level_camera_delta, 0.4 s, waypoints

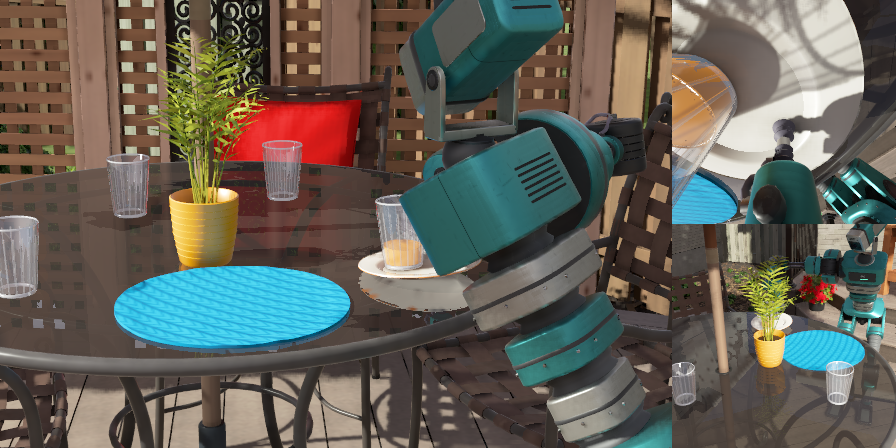R 188 608 1849, 0 100 0, 100 0 -4, 0. Camera 1370, 0 27 96, 100 0 0

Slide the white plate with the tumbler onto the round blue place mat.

R457499460500560501500
